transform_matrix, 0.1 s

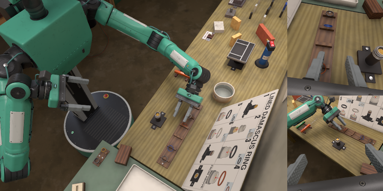R 463 -164 332, 58 62 -52, 74 -68 1, 110. L 728 63 69, 2 -81 -58, -100 -2 -1, 40. Camera 938 -356 939, -40 40 -82, 81 58 -11
right matrix: 0.348 0.736 0.581 0.463 0.392 -0.677 0.623 -0.164 0.851 0.011 -0.524 0.332; gripper: 0.110
left matrix: 0.009 -1.000 0.023 0.728 -0.583 -0.024 -0.812 0.063 0.813 -0.006 -0.583 0.069; gripper: 0.040

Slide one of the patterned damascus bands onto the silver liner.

right matrix: 0.347 0.736 0.582 0.462 0.393 -0.677 0.622 -0.164 0.852 0.012 -0.524 0.333
left matrix: 0.006 -1.000 0.015 0.687 -0.631 -0.015 -0.775 0.046 0.775 -0.005 -0.631 0.088
